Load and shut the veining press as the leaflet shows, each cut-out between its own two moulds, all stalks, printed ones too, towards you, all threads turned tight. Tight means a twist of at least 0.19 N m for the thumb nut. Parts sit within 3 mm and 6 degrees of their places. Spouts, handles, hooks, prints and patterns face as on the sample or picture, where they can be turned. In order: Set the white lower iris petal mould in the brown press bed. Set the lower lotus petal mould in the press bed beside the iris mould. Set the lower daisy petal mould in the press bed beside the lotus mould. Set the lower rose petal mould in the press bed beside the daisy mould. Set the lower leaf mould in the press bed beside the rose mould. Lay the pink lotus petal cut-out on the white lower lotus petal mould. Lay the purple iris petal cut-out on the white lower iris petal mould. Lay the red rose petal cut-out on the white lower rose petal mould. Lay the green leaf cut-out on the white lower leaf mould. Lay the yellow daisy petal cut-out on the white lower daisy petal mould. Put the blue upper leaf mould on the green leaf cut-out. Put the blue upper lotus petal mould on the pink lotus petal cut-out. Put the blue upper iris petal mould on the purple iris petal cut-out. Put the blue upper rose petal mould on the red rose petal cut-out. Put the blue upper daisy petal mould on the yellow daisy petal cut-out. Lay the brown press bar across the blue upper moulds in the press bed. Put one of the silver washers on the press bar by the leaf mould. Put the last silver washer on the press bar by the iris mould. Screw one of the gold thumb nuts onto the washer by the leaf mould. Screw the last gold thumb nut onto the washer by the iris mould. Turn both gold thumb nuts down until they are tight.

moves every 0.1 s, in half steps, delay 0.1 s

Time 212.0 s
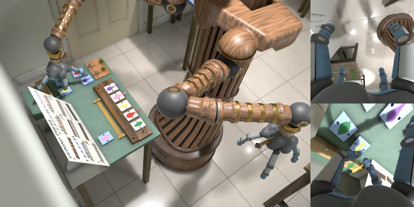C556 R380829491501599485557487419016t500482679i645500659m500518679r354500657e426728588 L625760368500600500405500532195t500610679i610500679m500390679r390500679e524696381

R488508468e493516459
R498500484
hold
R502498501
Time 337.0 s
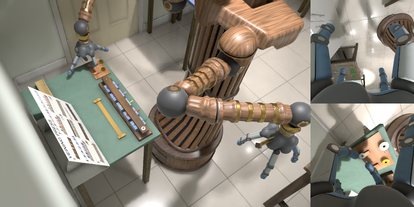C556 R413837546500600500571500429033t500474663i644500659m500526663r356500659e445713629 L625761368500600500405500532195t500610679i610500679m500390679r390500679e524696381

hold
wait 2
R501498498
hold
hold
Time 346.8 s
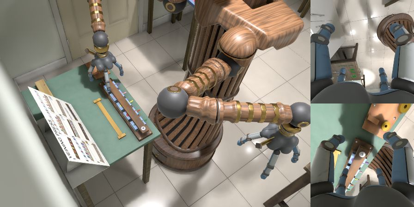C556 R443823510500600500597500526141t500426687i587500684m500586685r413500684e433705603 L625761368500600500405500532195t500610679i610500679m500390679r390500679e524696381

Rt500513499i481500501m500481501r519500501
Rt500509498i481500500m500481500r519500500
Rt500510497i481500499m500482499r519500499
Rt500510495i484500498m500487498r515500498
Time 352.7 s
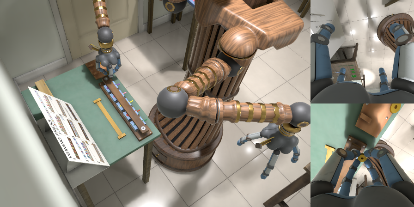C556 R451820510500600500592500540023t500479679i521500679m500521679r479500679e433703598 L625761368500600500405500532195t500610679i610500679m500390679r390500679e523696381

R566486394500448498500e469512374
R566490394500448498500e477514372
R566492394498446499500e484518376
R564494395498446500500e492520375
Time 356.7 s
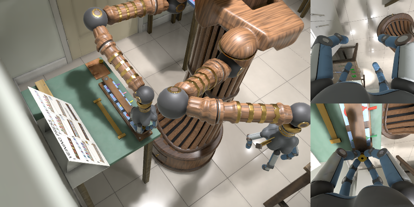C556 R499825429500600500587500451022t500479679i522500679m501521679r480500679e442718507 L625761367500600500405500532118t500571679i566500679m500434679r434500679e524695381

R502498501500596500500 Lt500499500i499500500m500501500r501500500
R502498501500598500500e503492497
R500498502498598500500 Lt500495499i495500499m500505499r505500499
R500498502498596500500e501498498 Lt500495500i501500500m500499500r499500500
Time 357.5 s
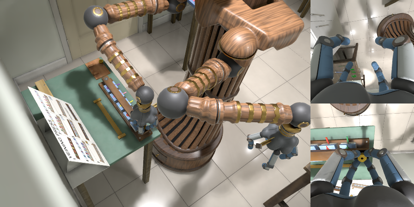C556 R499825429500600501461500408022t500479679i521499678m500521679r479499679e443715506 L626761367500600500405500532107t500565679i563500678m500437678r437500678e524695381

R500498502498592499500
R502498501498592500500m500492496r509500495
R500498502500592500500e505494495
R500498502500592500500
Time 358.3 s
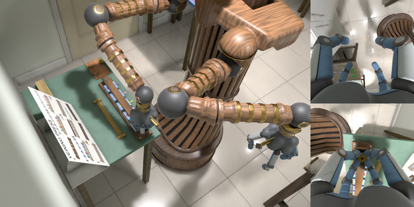C556 R499825429500600500403500524022t500479679i521500678m500521679r479500679e444711506 L626761367500600500405500532109t500565679i564500679m500436679r436500679e524696381

R500496502500572500500e505494495
R500494502500534500500
R500492502
R500492502498500500500
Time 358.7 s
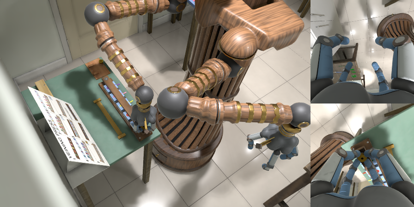C556 R499825429501600500421500561022t500479679i521500678m500521679r479500679e444710505 L626761367500600500405500532109t500565679i564500679m500436679r436500679e524696381

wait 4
L501498504
hold
L501498506
hold
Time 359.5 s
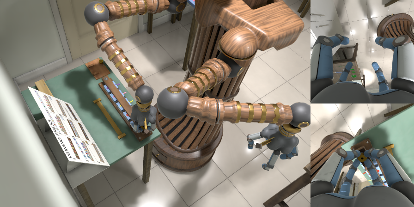C556 R499825429500600500421500561023t500479679i521500678m500521679r479500679e444709506 L625761368500600500405500532109t500565679i564500679m500436679r436500679e524695381

Rt500507496i493500497r509500495
hold
R500494502t500504498i497500498m500496498r505500498
Rt500500501i500500499m500499500r500499500
Rt500499500i501500500m500501500r499500500
Rt500498500i502500500m500501500r499500500
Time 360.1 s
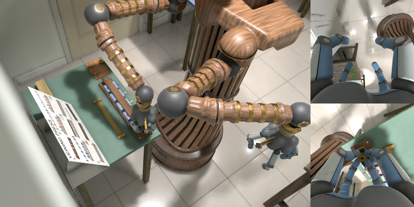C556 R499825429500600500421501561025t500478680i522500678m500523679r477500680e444709506 L626761368500600500405500532109t500565679i564500679m500436679r436500679e524695381

Rt500498499i503500500m500502499r499500499
Rt500497499i503500500m500503499r498500499
Rt500493500i506500501m500506500r494500500 L500498502
Rt500494500r494500500
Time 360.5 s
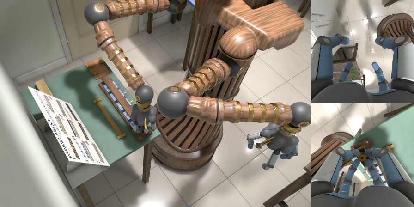C556 R499824429500600500421501561032t500474679i526500679m500526679r474500679e444709506 L625761368500600500405500532109t500565679i564500679m500436679r436500679e523695381

Ri504500500r496500500
hold
R501490504m500501500
R499472506500498500500
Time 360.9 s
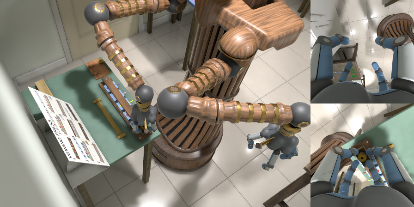C556 R499824429500600500421501561040t500470679i529500679m500529679r470500679e444709506 L625761368500600500405500532109t500565679i564500679m500436679r436500679e523695381

R487460525500480500500
R469462561500450500500e471474560
R453472589500428500500e460474585
R443480601500418500500e457482600
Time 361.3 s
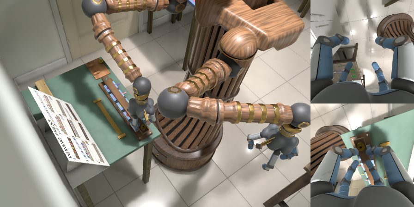C556 R493816440500600499405500532040t500470679i529500679m500530679r470500679e439703518 L626761368500600500405500532109t500565679i564500679m500436679r436500679e523695381

R442488606502414500500e459490606
R442492604502414500500e465494607
R445494601502414500500e471492607
R447498600502416501500e478494608
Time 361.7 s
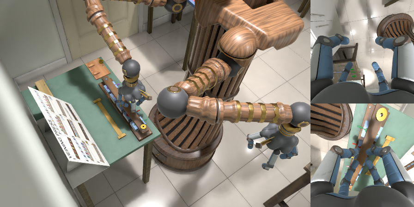C556 R481814462501600499405501468040t500470679i529500679m500530679r470500679e431700543 L625761368500600500405500532109t500565679i564500679m500436679r436500679e524695381

R447500598502418501500e479514612
R448500596502422500500e479534622
R449500592502424500500
R451502589500426502500
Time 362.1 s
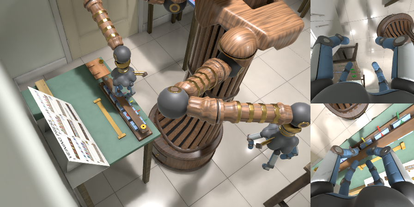C556 R469814483501600500440500420040t500470679i529500679m500530679r470500679e428703569 L625761368500600500405500532109t500565679i564500679m500436679r436500679e524696381

R452502587500428502500e511492600
R454502586502428501500e516488595
R454502585502430501500e520490594
R454504585502430500500e525492591
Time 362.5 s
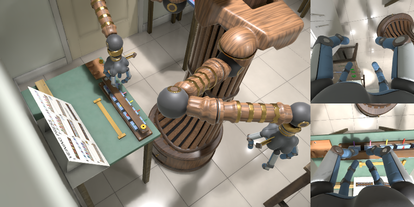C556 R459815501500600500490500400040t500470679i529500679m500530679r470500679e431701592 L626761368500600500405500532109t500565679i564500679m500436679r436500679e524695381

R455506582502430500500e527492590
R455506582500432500500e533492581
R455508582500432502500e535492580
R455510582500432502500e537494573
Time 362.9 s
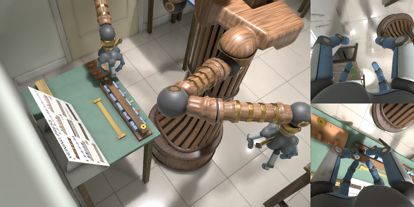C556 R449817519500600500541500409040t500470679i529500679m500530679r470500679e439699612 L625761368500600500405500532109t500565679i564500679m500436679r436500679e524696381

R457510580500432502500
R457512580500434502500
R458516577500434502500e536502557
R458522577502434500500e532504550
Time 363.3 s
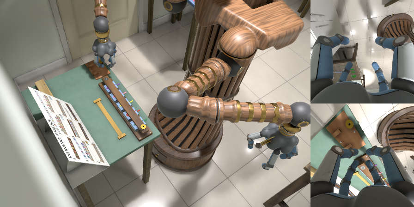C556 R439820536500600499580500441040t500470679i529500679m500530679r470500679e448699628 L625761368500600500405500532109t500565679i564500679m500436679r436500679e524696381

R458526577502434501500e531508546
R461536573500438502500e528514541
R468544565500446502500e520522532
R477544544500464502500e506526517
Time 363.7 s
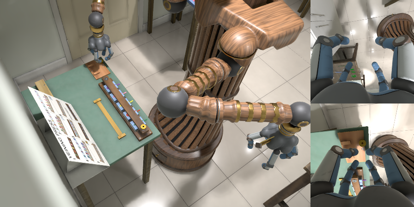C556 R431828552500600500598500483040t500470679i529500679m500530679r470500679e455702637 L625761368500600500405500532109t500565679i564500679m500436679r436500679e523696381

R488536521500482500500
R497520507500492502500
R502506501
hold
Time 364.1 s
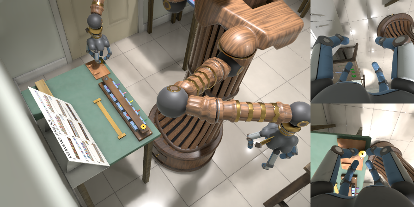C556 R429833555500600500600500492040t500470679i529500679m500530679r470500679e455705638 L625761368500600500405500532109t500565679i564500679m500436679r436500679e523696381

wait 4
R502498500
hold
R502498500
hold
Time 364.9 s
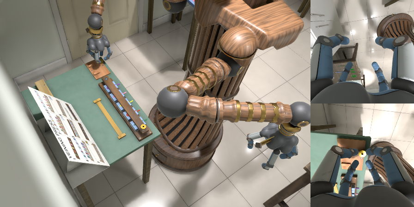C556 R429833555499600500600501491040t500470679i529500679m500530679r470500679e455705638 L625761368500600500405500532109t500565679i564500679m500436679r436500679e523696381

hold
R502508500500490500500
R502518500500478500500
R502524500500476500500
R502526500500480500500
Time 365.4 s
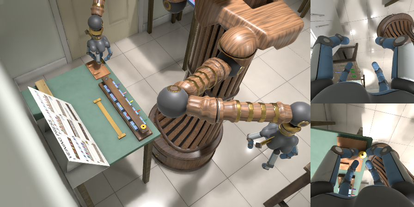C556 R429837555500600500600500504040t500470679i529500679m500530679r470500679e453708638 L625761368500600500405500532109t500565679i564500679m500436679r436500679e523696381

R502522501
R504516499500496500500
R504508499
hold
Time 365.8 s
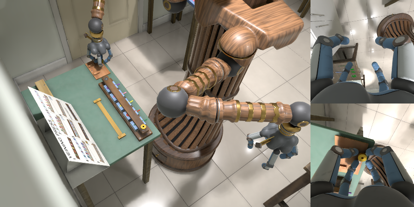C556 R429841554500600500600500509040t500470679i529500679m500530679r470500679e452711637 L625761368500600500405500532109t500565679i564500679m500436679r436500679e523696381

hold
Rt500502500i498500500m500497500r502500500
Rt500504500i496500500m500494500r505500500
Rt500504500i496500500
Rt500504500i495500500m500494499r505500500
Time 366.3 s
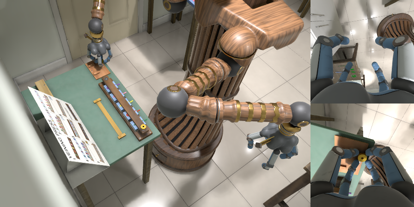C556 R429841554500600500600500509032t500474679i526500679m500525679r474500679e452711637 L625761368500600500405500532109t500565679i564500679m500436679r436500679e523696381

Rt500504500i495500500m500494499r505500500
Rt500504500i495500500m500495500r505500500
Rt500504500i495500500m500495500r505500500
Rt500501499i498500499m500498499r502500499
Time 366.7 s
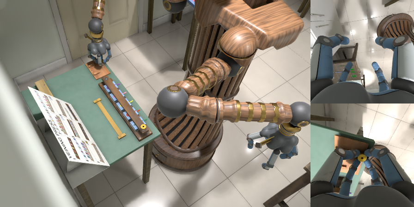C556 R429841554500600500600500509025t500477679i523500680m500521680r478500680e452711637 L625761368500600500405500532109t500565679i564500679m500436679r436500679e523696381

Rt500503498i495500497m500495497r505500497
hold
hold
R502488500m500496498r504500498
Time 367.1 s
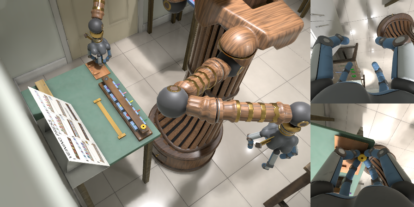C556 R429841554500600500600500509024t500477679i522500679m500521679r479500679e452711637 L625761368500600500405500532109t500565679i564500679m500436679r436500679e523696381

R502476501
R502472501
R502474500
R500484500
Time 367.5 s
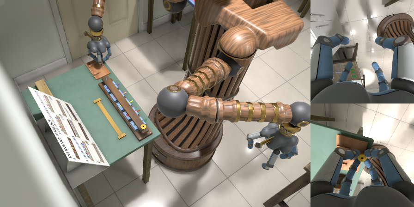C556 R430836555500600500600500509024t500477679i522500679m500521679r479500679e454707638 L625761368500600500405500532109t500565679i564500679m500436679r436500679e523696381

hold
hold
R503482495500496500500e495484487
R509464484500488500500
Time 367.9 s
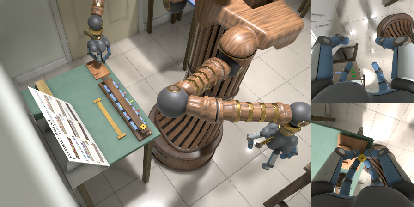C556 R429834554500600500600500510024t500477679i522500679m500521679r479500679e454705637 L625761368500600500405500532109t500565679i564500679m500436679r436500679e523696381

R516454455500466500500
R526456426500444500500
R531464403502426500500e449486423
R536476389502416500500e440496407
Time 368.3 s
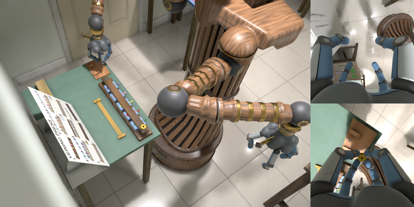C556 R434825540500600500588500547024t500477679i522500679m500521679r479500679e448700627 L625761368500600500405500532109t500565679i564500679m500436679r436500679e523696381

R537486387500414500500e441504403
R537492395498418500500e448512407
R531494413498432499500e459516421
R524496433500448498500e469512437
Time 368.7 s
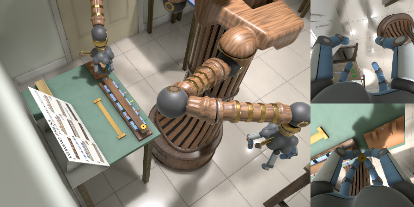C556 R441823517500600500546500589024t500477679i522499679m500521679r479500679e436701607 L625761368500600500405500532109t500565679i564500679m500436679r436500679e523695381

R515500460500466500500e481508453
R509500477498480500500
R504498491498492500500
hold
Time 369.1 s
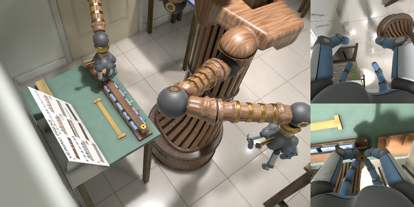C556 R443823510500600500529500596024t500477679i522499679m500521679r479500679e434702601 L625761368500600500405500532109t500565679i564500679m500436679r436500679e524696381

hold
hold
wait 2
Ri496501498m499496498r504499498
R501500504
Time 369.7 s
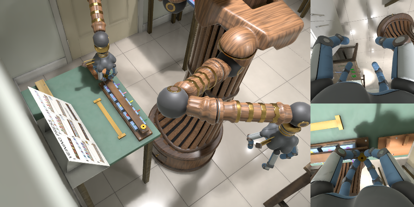C556 R443823510500600500530500596024t500477679i522500679m500521679r479500679e434702601 L625761368500600500405500532109t500565679i564500679m500436679r436500679e524696381

hold
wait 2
R502500501
R502502501
R502506501
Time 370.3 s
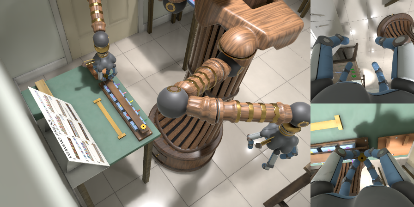C556 R443824511500600500530500596024t500477679i522500679m500521679r479499679e434703601 L625761368500600500405500532109t500565679i564500679m500436679r436500679e524696381

R502508501
R500506500
hold
R502500501
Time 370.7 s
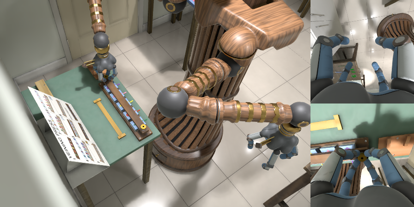C556 R443825510500600500530500595024t500477679i522500679m500521679r479499679e433704601 L625761368500600500405500532109t500565679i564500679m500436679r436500679e524696381

hold
R502500501500504500500t500504498i494500497m501494496r505500497 L499500502t500497500i497500500m500503500r503500500
R500498500500522500500t500505497i492500496m501491495r508500496 L487500507500498500500t500492500i492500500m500508500r508500500
R500498500500546500500t500506497 L472498511500494500500t500488500i488500500m500512500r512500500
